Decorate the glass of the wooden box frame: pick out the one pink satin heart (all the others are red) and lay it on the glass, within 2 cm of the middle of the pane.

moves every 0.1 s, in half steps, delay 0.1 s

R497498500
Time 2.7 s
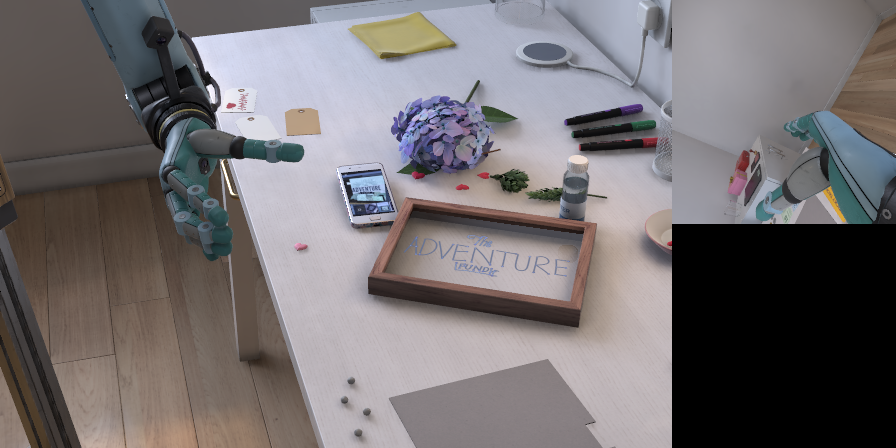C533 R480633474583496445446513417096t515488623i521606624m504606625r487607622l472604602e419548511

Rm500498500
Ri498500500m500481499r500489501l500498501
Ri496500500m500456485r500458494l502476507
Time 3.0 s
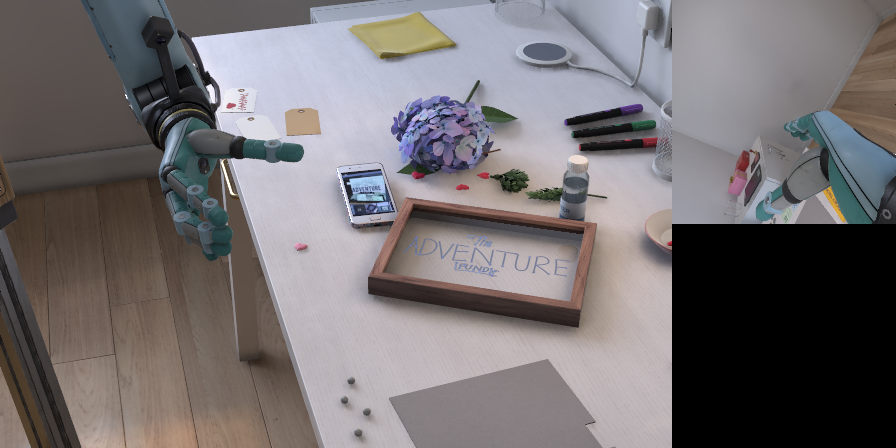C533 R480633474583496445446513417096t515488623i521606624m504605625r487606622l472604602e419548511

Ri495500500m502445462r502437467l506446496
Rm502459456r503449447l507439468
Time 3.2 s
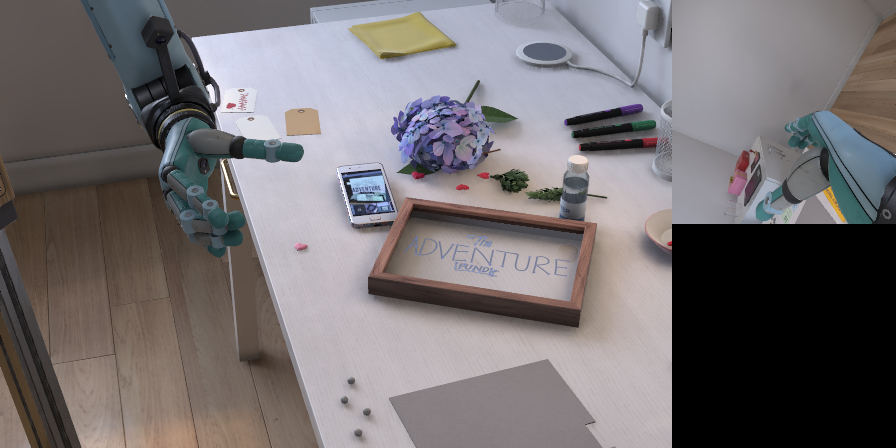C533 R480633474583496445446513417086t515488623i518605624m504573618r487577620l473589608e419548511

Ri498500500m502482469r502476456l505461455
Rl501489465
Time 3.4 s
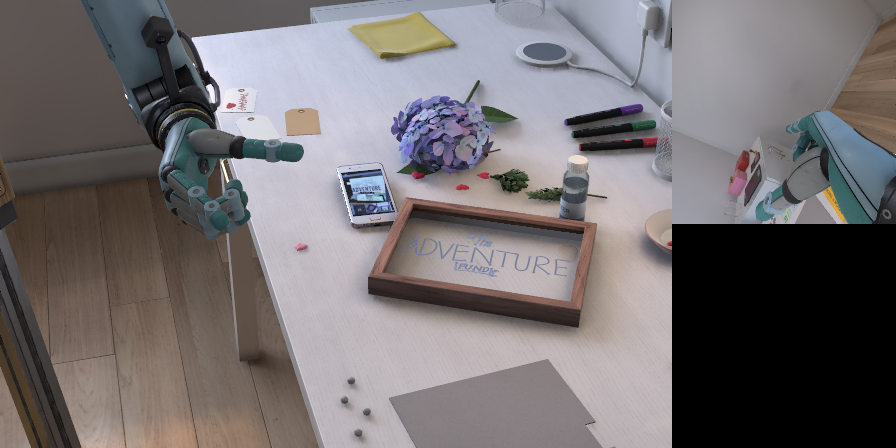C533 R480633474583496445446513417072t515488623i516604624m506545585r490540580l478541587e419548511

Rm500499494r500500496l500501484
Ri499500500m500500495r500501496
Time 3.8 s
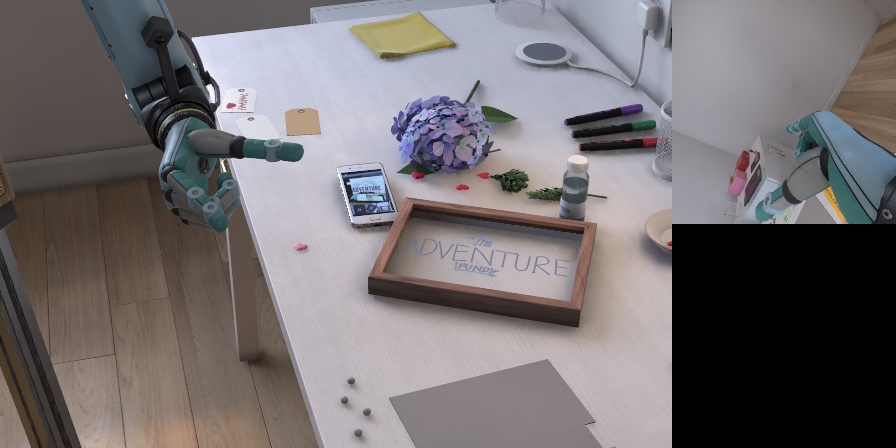C533 R480633474583496445446513417072t515488623i515605624m506544575r490540568l478539561e419548511

R504550545536506512500t500510501i500491501
R505568561550508517500t500511500i500490500
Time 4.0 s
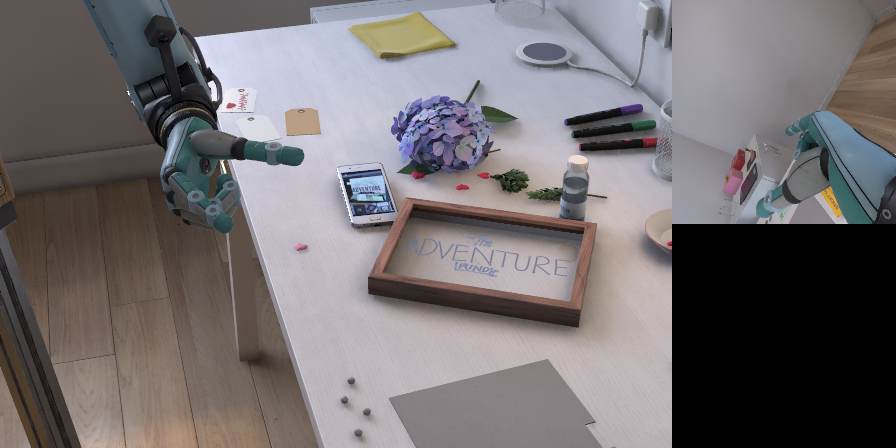C533 R480636476583500444444516418064t515493624i515599625m506544574r490540566l479539560e419548511

R504578575559510521500t500509499i500490496
R505584584565510523500t500509494i500490491
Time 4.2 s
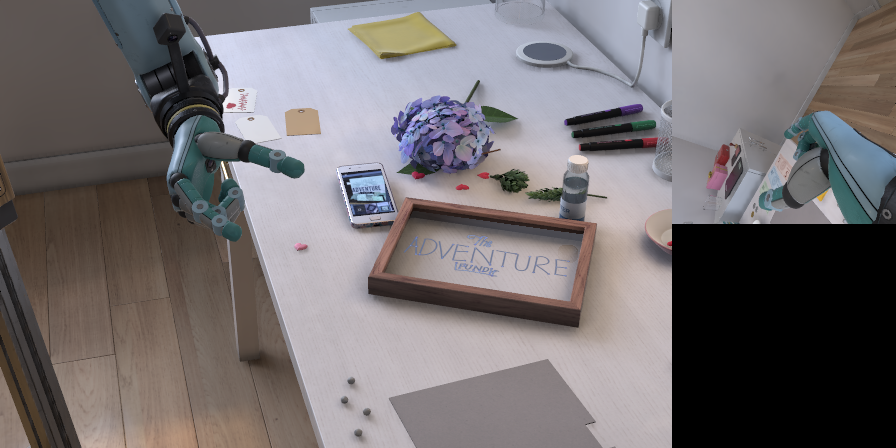C533 R480642481581511443442524422054t515500624i515593625m506544574r490540566l479539560e419548511

R503586590567512524500t500511488i500490487
R503586594567512524500t501511484i501491486
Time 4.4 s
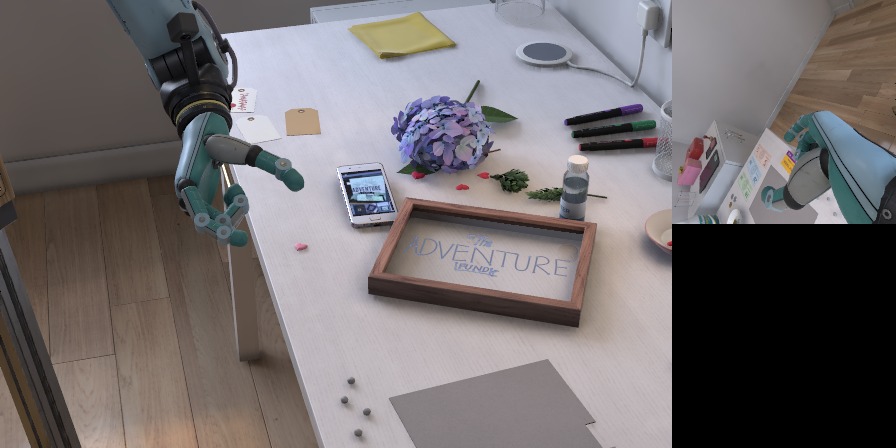C533 R481649487578525443438533429044t515506621i515585619m506544574r490540566l479539560e419548511

R502584598567512524500t501510488i501491491
R501582600567510524500t500509493i501491496
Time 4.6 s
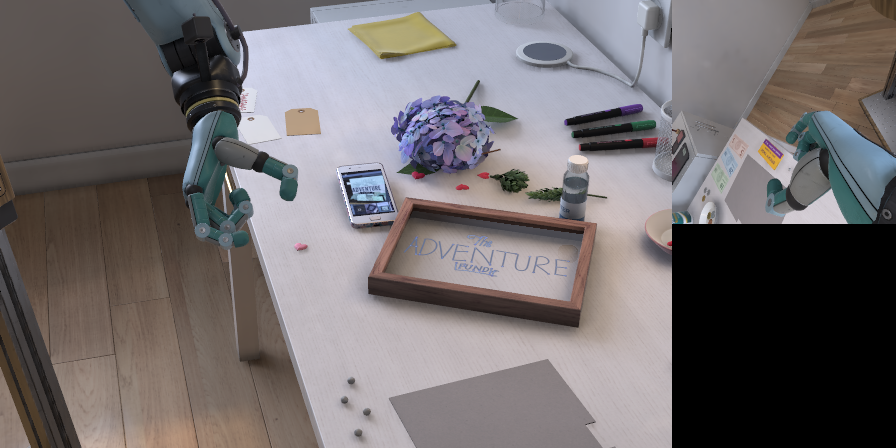C533 R481656494574540446433541438033t516514611i516578609m506544574r490540566l479539560e420548510

R501580603568510523500t500510497i500494499
R500578604568510523500t500505499i500495500
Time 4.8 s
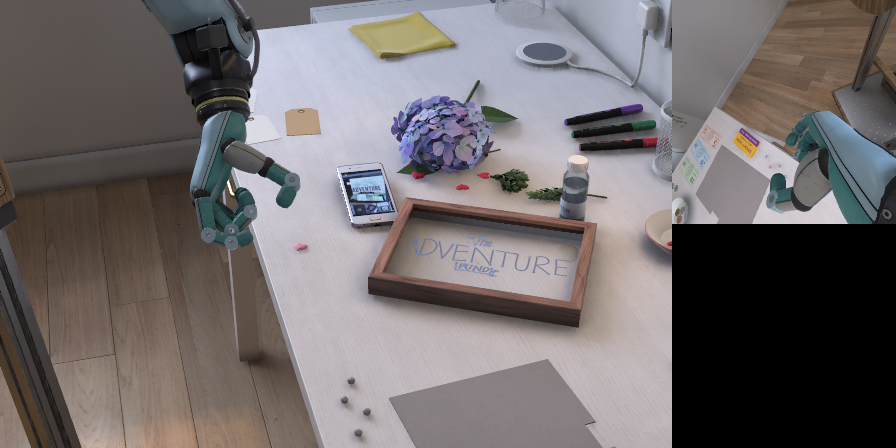C533 R481663502570553452429546447025t516519607i516573608m506544574r490540566l479539560e421549509

R500574607568510523500i500497500
R499572609567510524500
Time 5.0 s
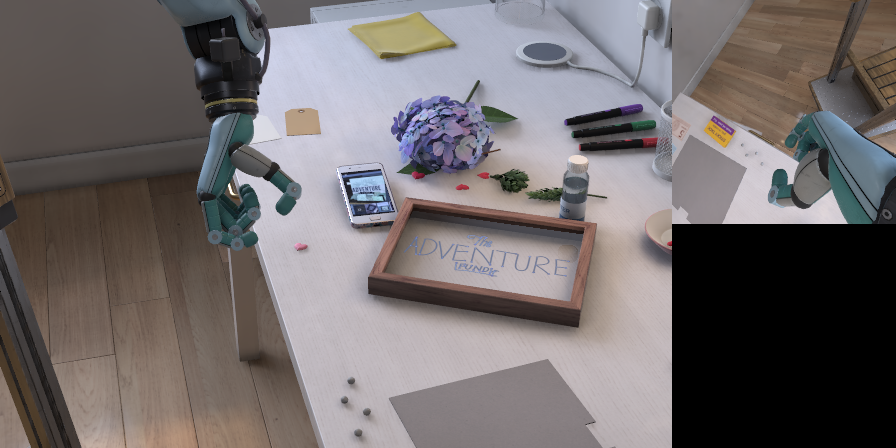C533 R481670511565565460425551458019t516523606i517570608m506544574r490540566l479539560e424549507

R501568610568512526500t501500500i500499500
R500566612568512526500t500499500
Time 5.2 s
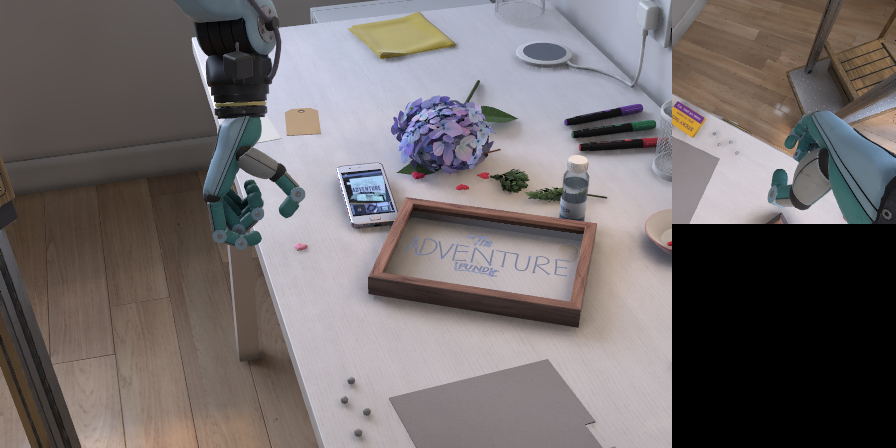C533 R481676519560574471420552469019t516523606i517569608m506544574r490540566l479539560e427551505

R501562613569512524500t500502499i500496499m500500499r500500499l500500499
R501558613568512523500t500501500i500499500m501500500r500501500
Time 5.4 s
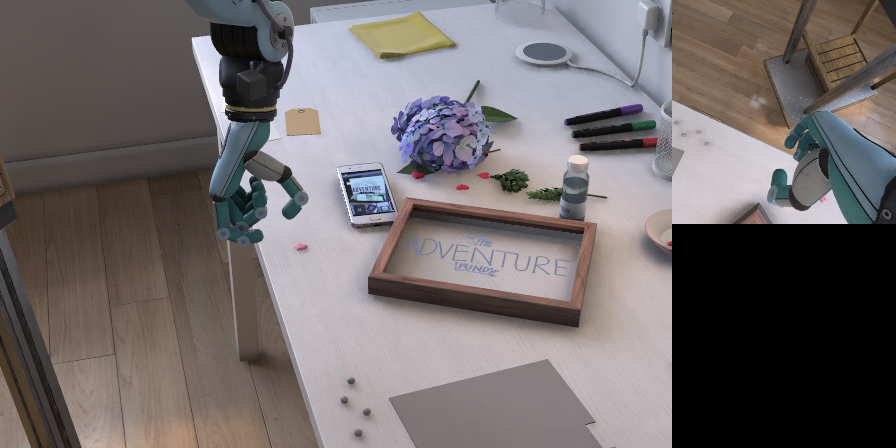C533 R480681529554582483416551481019t517523606i517569608m506544574r490540566l479539560e432553503

R501554613568510523500t500502500i500499500m501500500e578548448
R502550611566510522500i500502501m500500501
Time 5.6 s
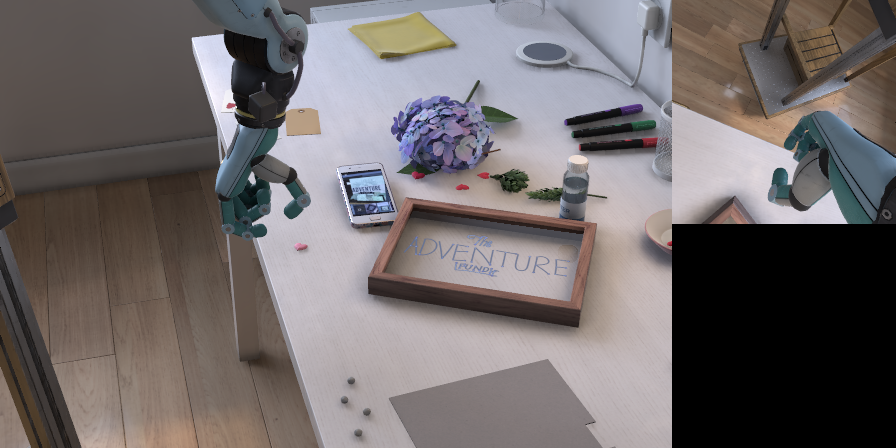C533 R480686538549587496413548493017t517524606i517567607m506544574r490540566l479539559e437556500

R501544603562510521500
R502536588553508519500i500501500
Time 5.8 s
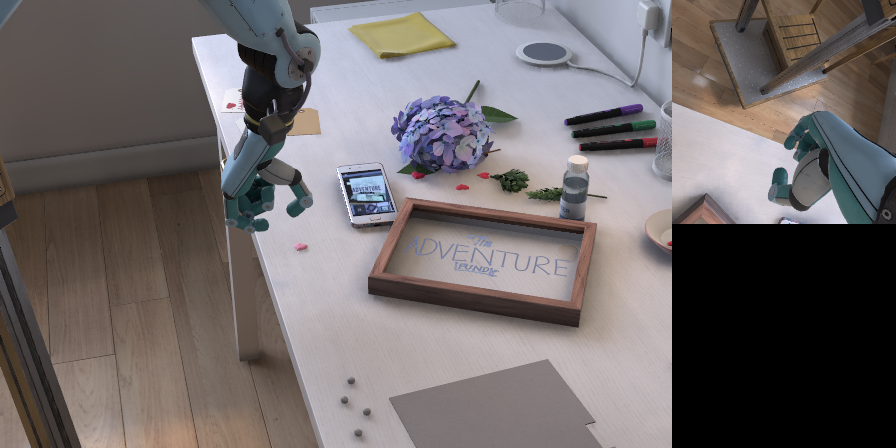C533 R481690547544589510410544503016t517525606i517568608m507544574r490541566l479539559e443559496

R500524564541506515500
hold
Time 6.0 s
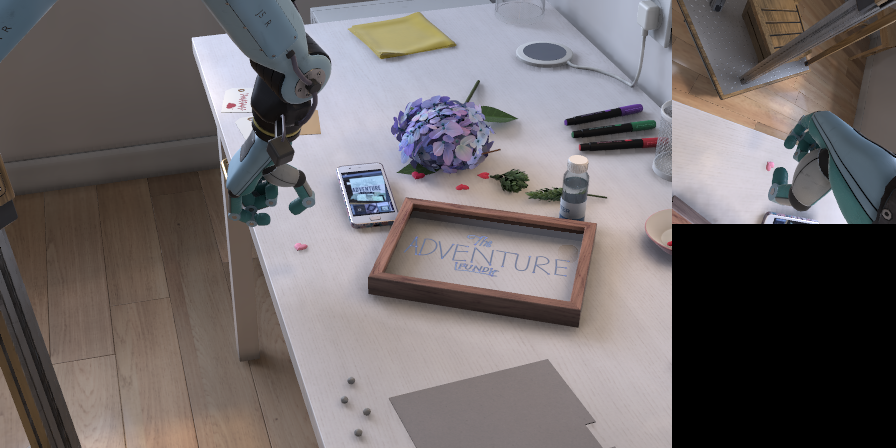C533 R481693554540589521408538511017t517525606i517569608m506544574r490541566l479539559e449564492

hold
hold
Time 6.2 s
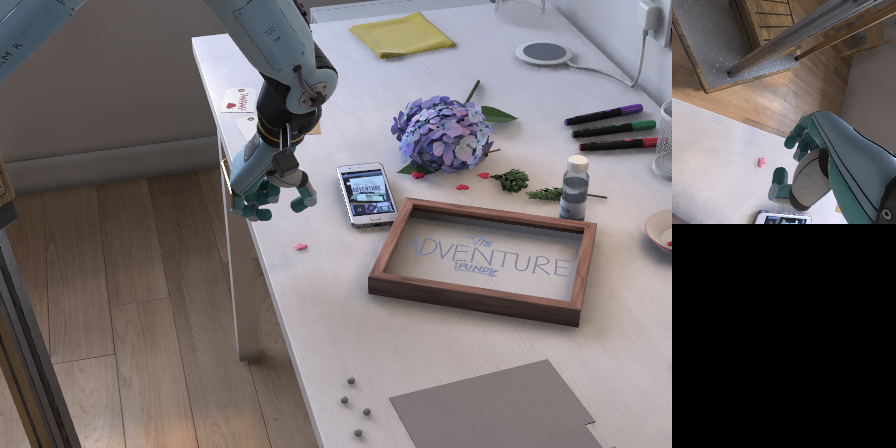C533 R481694558538589527408535514016t517525606i517569608m506544574r490541566l479539559e453568488

hold
R497500500
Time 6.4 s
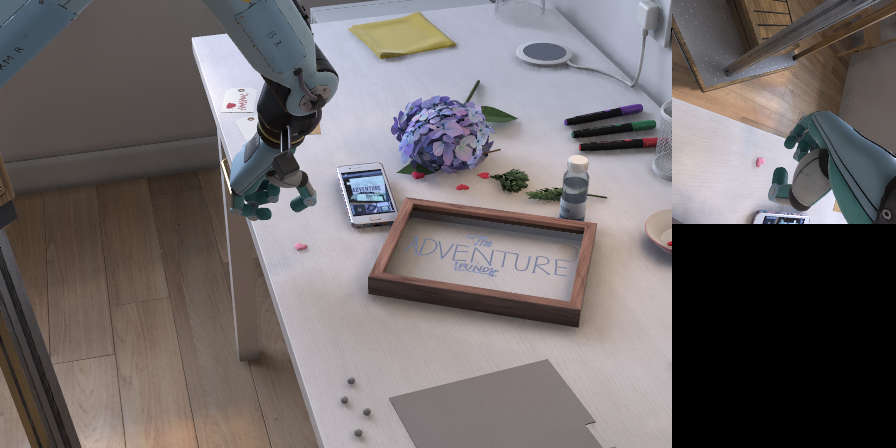C533 R481694558537588528407535515016t517525606i517569608m506544574r490541566l479539559e454569487

hold
hold
hold
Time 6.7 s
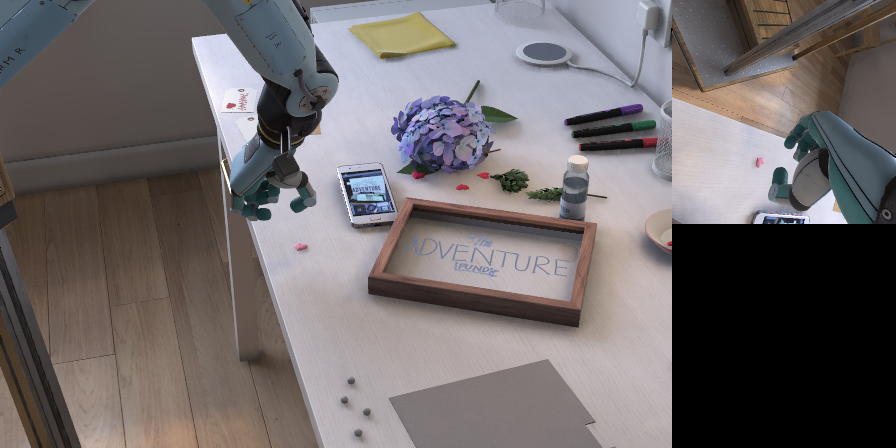C533 R481694558537588528407535515016t517525606i517569608m506544574r490541566l479539559e454569487

R497496500
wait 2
R497498500
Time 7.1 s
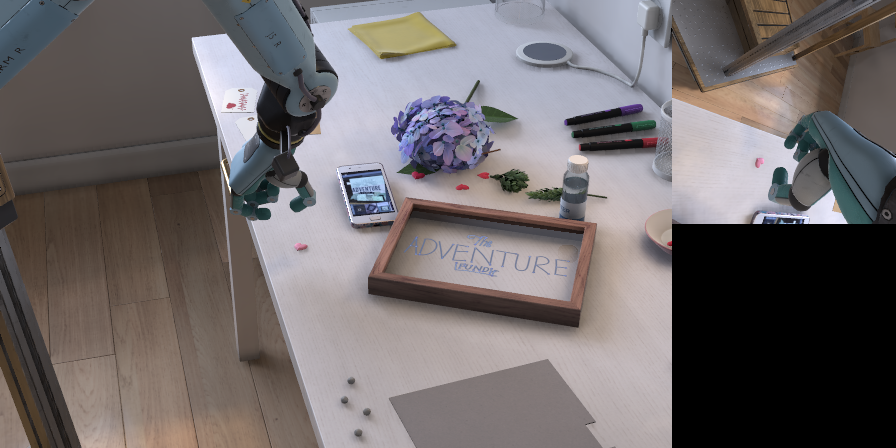C533 R481694558537588528407535515016t517525606i517569608m506544574r490541566l479539559e454569487

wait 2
R508508506494510511500
R518520513489522522500
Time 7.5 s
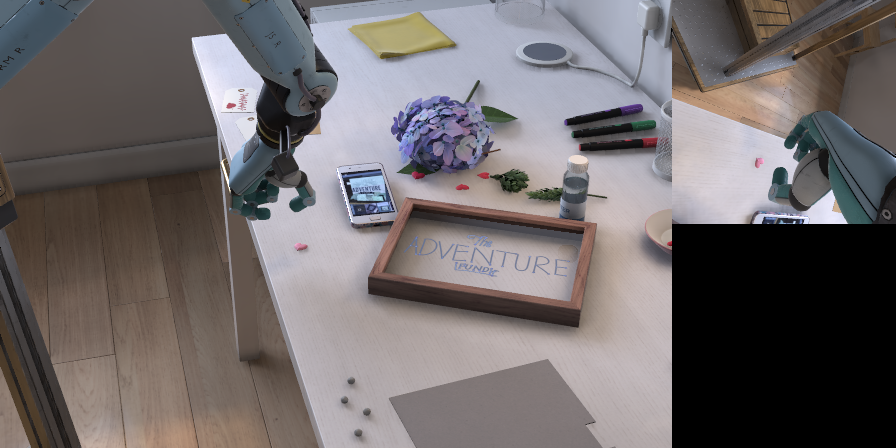C533 R480694558537589528407534515016t517525606i517569608m506544574r490541566l479539559e454569487

R525530516484532535500
R527536517479540542500
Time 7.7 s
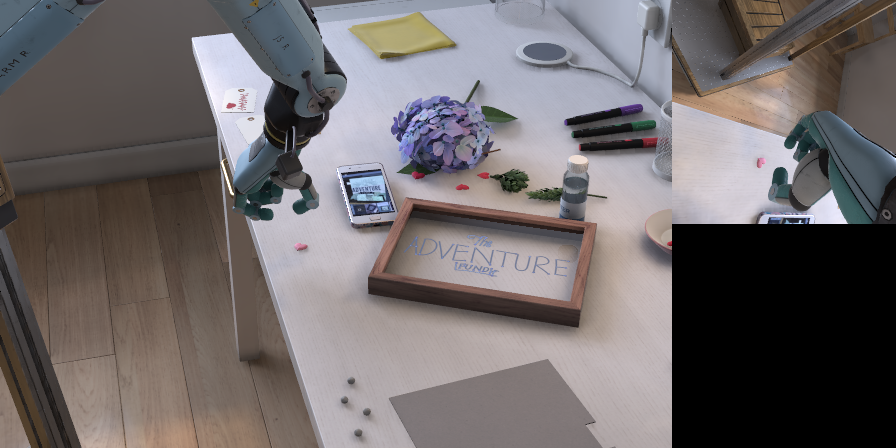C533 R482696559533591523406529519016t517525606i517569608m506544574r490541566l479539559e455571488

R524538515478542546500
R519542514477542548500
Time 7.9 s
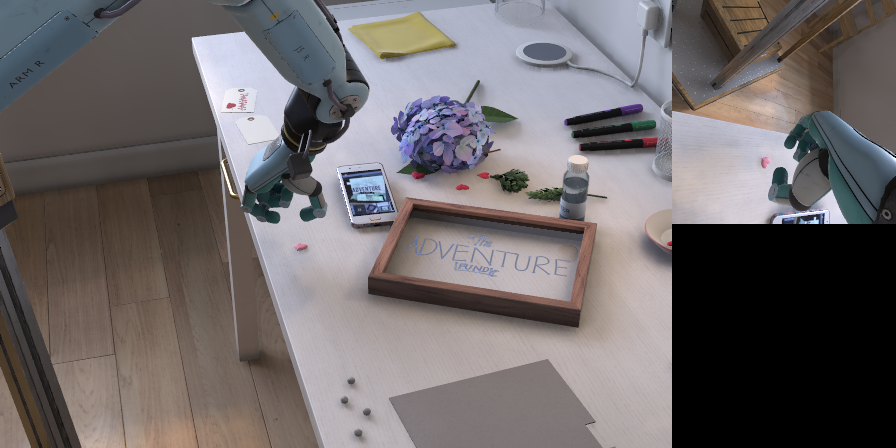C533 R484699560525596515406520528016t517525606i517569608m506544574r490541566l479539559e459576491

R514546511479538542500
R510550507484532535500
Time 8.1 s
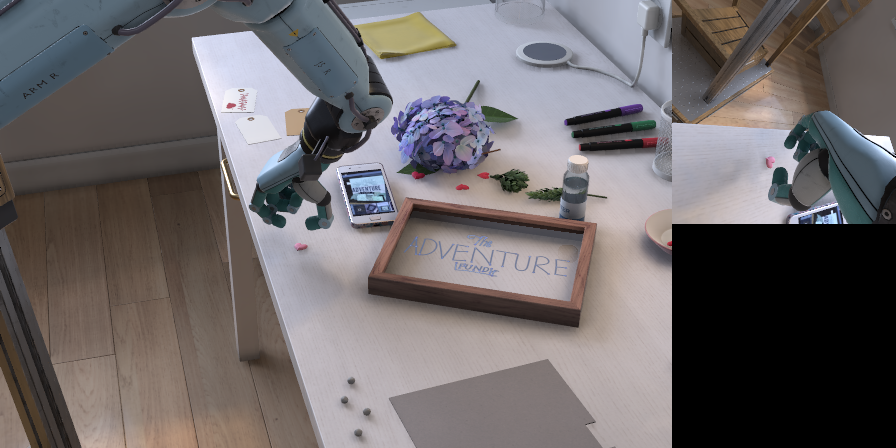C533 R485702561513599507408510538016t517525606i517569608m506544574r490541566l479539559e462582494

R505550504488522523500
R502546501
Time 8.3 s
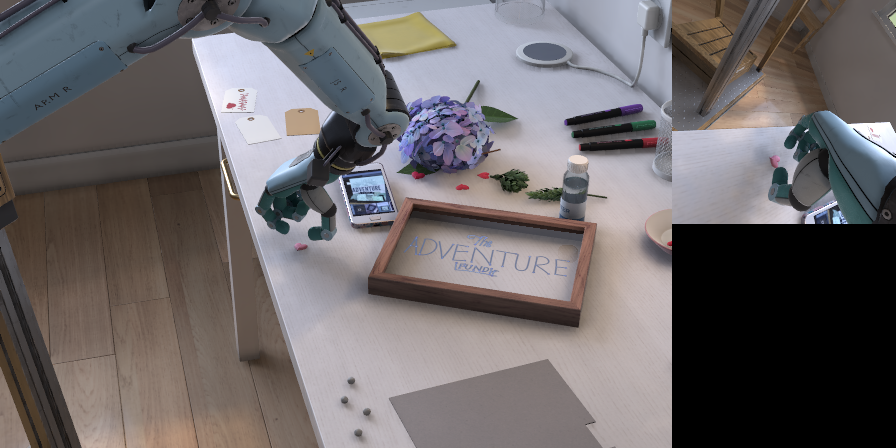C533 R485706561504600502411503545016t517525606i517569608m506544574r490541566l479539559e466588496

R499532502e510528513
Re504512508
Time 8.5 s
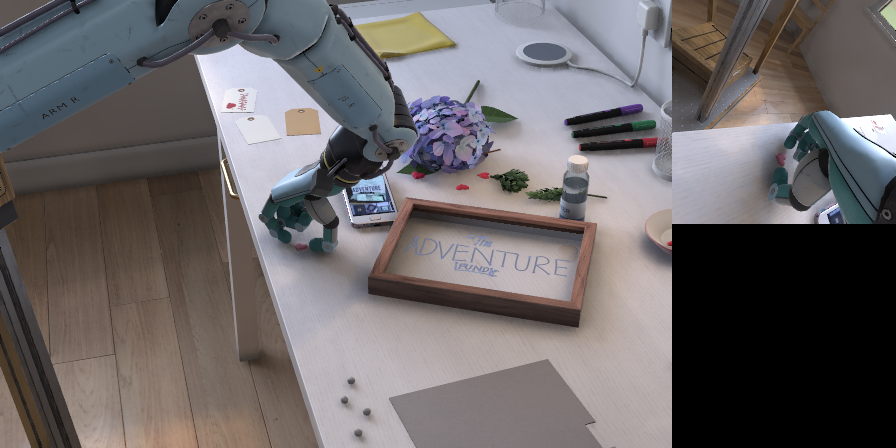C533 R486710561500600500412500548016t517525606i517569608m506544574r490541566l479539559e468592497

R498508499
hold
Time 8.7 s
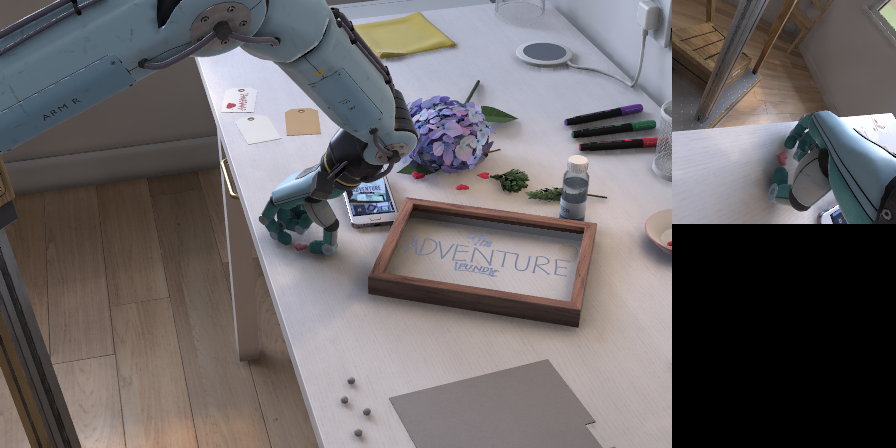C533 R485710561500600500412500548016t517525606i517568606m506544574r490541566l479539559e468593498

Ri499501502
Rt500500501
Rt501501501i500500502
Rt501504501i500497502
Ri500496501
Rt501504500
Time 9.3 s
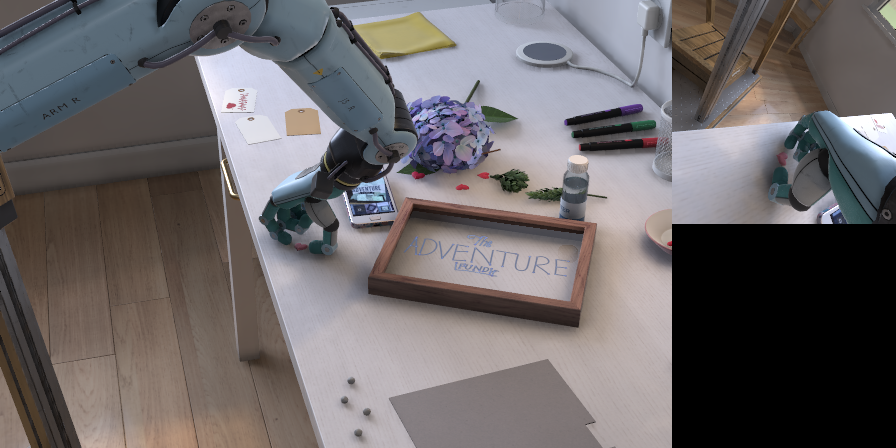C533 R485710561500600500412500548016t517525606i517568607m506544574r490541566l479539559e468593498

Rt500503500i500496501
Ri500496501
